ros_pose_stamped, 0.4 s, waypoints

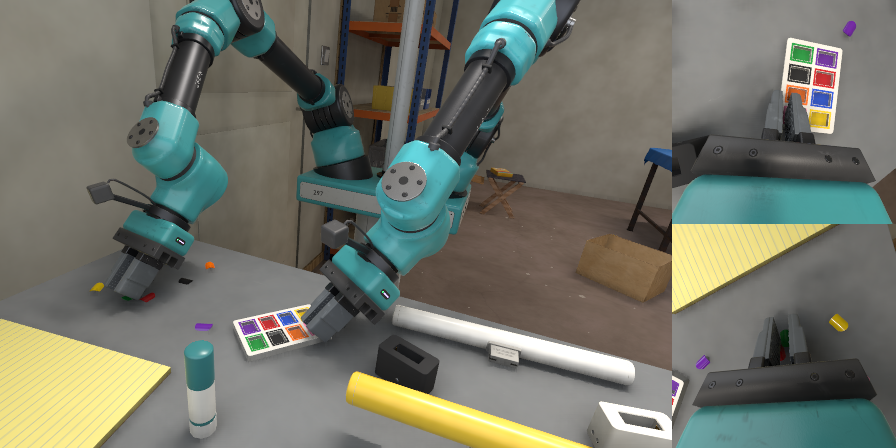R 804 -156 28, 69 -9 -72, -13 -99 -1, 14. L 747 123 27, 57 -45 -68, -63 -78 -1, 8. Camera 1133 286 332, -87 -34 -36, -39 92 8
right_pose: {position: {x: 0.8045, y: -0.1560, z: 0.0277}, orientation: {x: 0.926, y: -0.063, z: 0.371, w: 0.021}}
right_gripper: {position: 0.0142}
left_pose: {position: {x: 0.7472, y: 0.1230, z: 0.0269}, orientation: {x: 0.865, y: -0.306, z: 0.376, w: 0.129}}
left_gripper: {position: 0.0079}

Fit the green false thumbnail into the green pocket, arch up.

right_pose: {position: {x: 0.8032, y: -0.1102, z: 0.0628}, orientation: {x: 0.911, y: 0.048, z: 0.407, w: -0.040}}
right_gripper: {position: 0.0134}
left_pose: {position: {x: 0.7474, y: 0.1229, z: 0.0267}, orientation: {x: 0.865, y: -0.306, z: 0.375, w: 0.130}}
left_gripper: {position: 0.0054}
